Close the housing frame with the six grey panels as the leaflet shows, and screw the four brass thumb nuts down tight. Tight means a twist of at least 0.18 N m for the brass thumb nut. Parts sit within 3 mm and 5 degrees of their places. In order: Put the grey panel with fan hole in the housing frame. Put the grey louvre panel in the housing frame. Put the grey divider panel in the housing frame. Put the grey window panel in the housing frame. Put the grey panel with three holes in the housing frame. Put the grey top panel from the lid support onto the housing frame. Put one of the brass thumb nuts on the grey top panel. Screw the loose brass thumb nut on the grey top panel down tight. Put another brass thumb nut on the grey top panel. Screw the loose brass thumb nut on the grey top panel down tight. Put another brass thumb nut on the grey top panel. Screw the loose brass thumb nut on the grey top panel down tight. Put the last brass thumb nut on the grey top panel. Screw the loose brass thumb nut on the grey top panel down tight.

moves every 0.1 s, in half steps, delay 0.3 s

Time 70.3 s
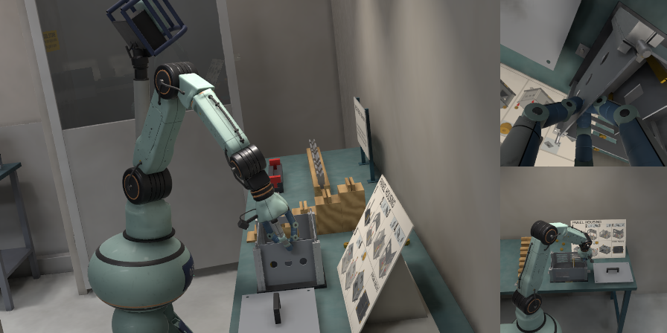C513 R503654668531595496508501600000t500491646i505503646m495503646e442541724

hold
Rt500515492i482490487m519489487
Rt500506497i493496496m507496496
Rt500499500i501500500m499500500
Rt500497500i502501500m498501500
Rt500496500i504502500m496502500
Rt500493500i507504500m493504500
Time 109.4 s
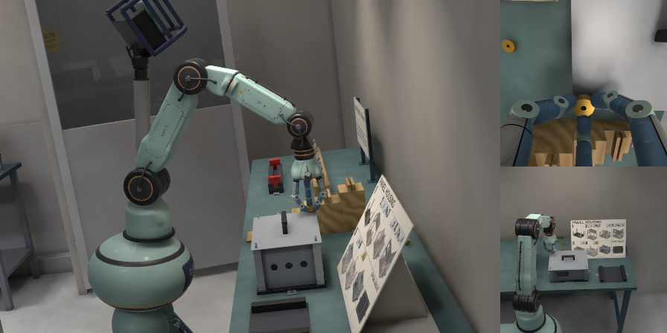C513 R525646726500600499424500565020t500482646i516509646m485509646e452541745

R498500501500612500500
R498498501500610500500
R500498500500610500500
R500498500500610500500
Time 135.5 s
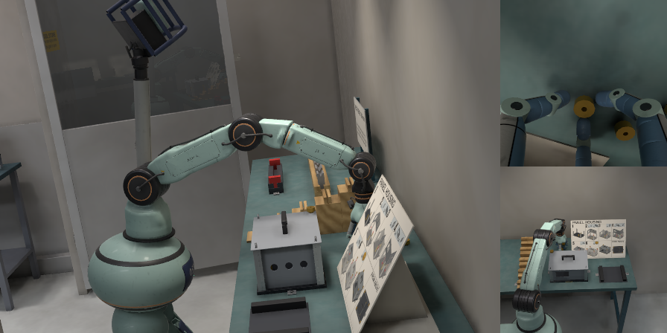C513 R564680709500600500599500483037t500472646i522513646m477513646e487586732

Rt500505500i495497500m504497500
Rt500505500i495497500m504497500
Rt500505500i495497500m505497500
Rt500505500i499500500m501500500
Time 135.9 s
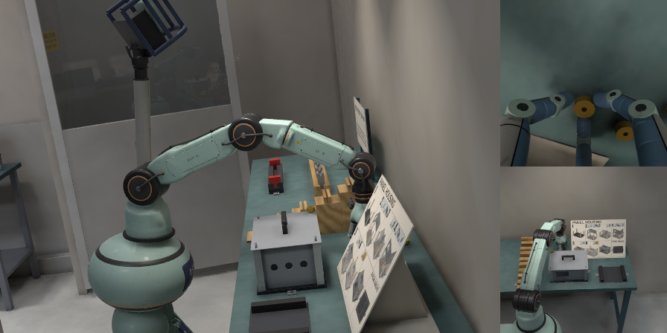C513 R564680709500600500599500483026t500479647i518510647m481511647e487586732

Rt500503498i495497497m505498497
Rt500507496i488494494m511494494
Rt500511494i483490490m517490491
Rt500512494i482490490m517490491
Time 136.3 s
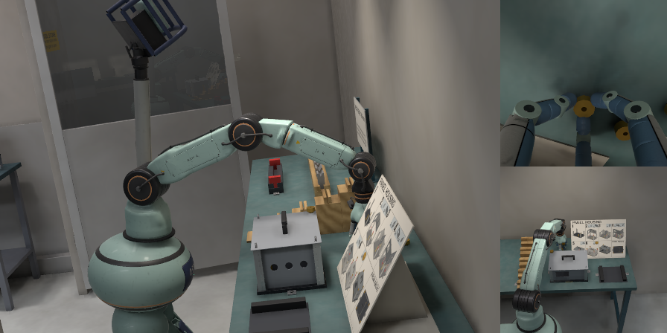C513 R564680709500600500599500483022t500482647i516509648m483510647e487586732

Ri483491491
Ri483492491
hold
hold
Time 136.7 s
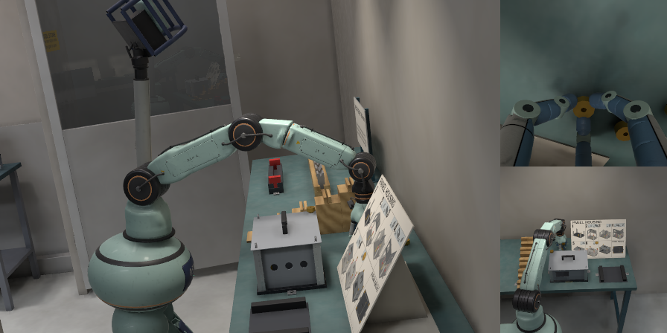C513 R564680709500600500599500483019t500483646i515507646m484509646e487586732

R500482500
R500462500
R500440500
R500424500
R500410500
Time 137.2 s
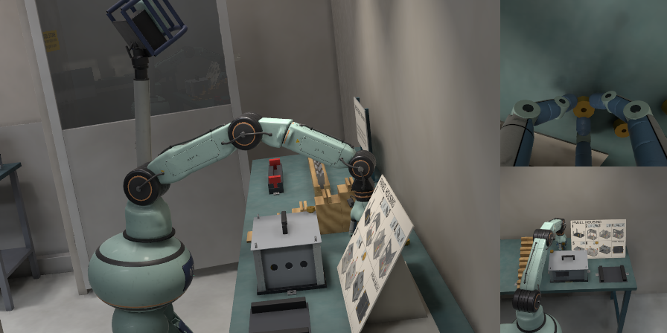C513 R564677709500600500599500483019t500483646i515508646m484509646e486585732

R500398500
R496394498500498500500i483493491
R488398496500492500500
R467410485500476500500
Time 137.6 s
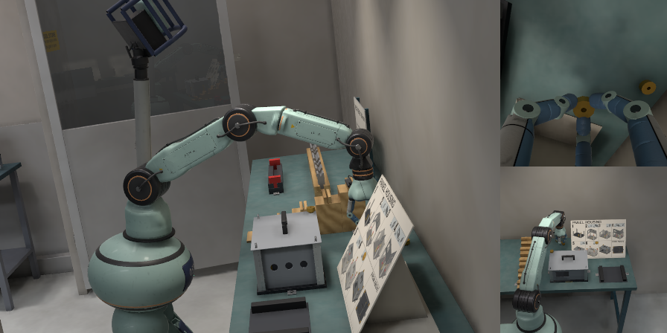C513 R564660709500600500599500483019t500483646i515508646m484509646e483578733

R447424472501460502500
R426450462499444503500
R413474456498434501500
R406488453500430500500
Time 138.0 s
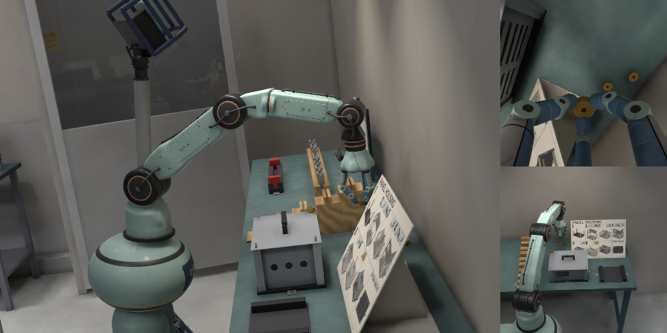C513 R557636706501600500600499501019t500483646i515508646m484509646e475565733

R406494453500428500500
R407496455498428501500
R407496455499428503500
R406496453499428503500
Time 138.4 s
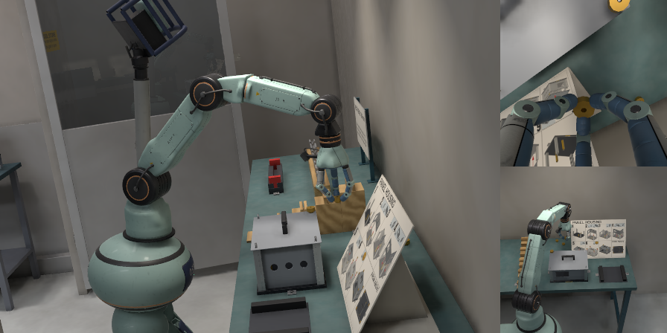C513 R539633697501600500589499545019t500483646i515508646m484509646e464553732

R405498451498428501500
R405498451498428501500
R406496453499428503500
R407496455499428503500
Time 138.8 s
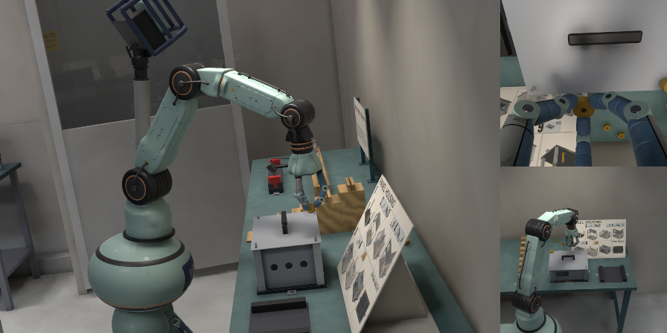C513 R518632687501600500553499585019t500483646i514508646m484509646e451543732

R407498455500428500500
R413506456500432500500
R424516463498442501500i483494491m517490490
R444530472498458501500
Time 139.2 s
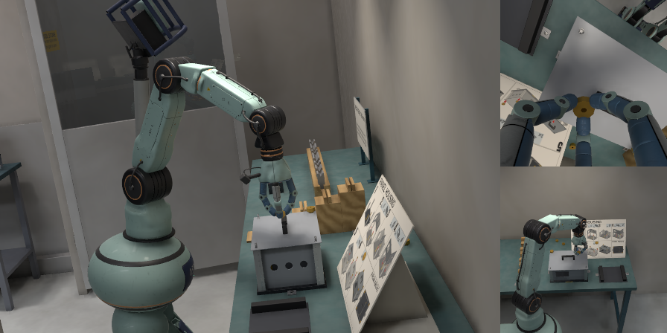C513 R497632677501600500500500600019t500483646i514508646m484509646e440537732

R465538482499472503500
R485536491499486503500
R495526496498494501500
R497512499
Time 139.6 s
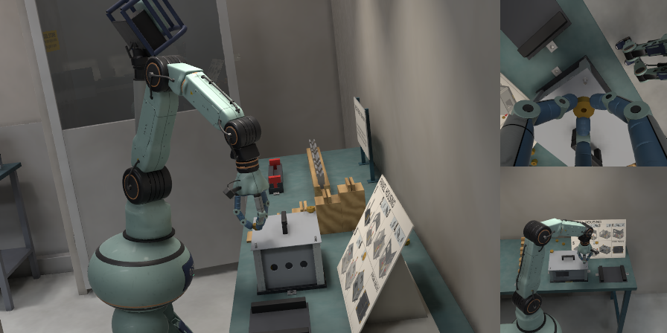C513 R482637670501600500463500593019t500483646i514509646m483509646e434535731

hold
hold
hold
R500502500
